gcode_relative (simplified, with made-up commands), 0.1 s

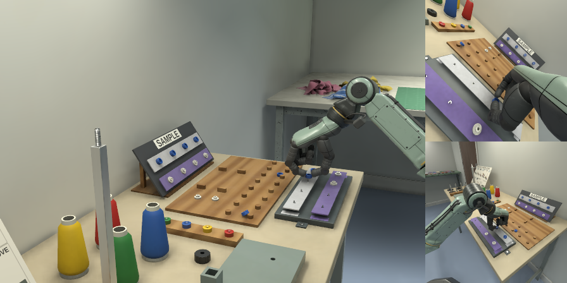R 563 -77 841, 0 0 -100, 98 20 0, 4, tips 23 38 129, 24 68 131, 8 53 80, -13 50 72. Camera 345 1061 1272, 38 -88 -28, -92 -39 -1

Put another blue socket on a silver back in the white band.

G91 G1 X0.4 Y0.0 Z-1.0 A0.0 B0.0 C0.0 S0.0
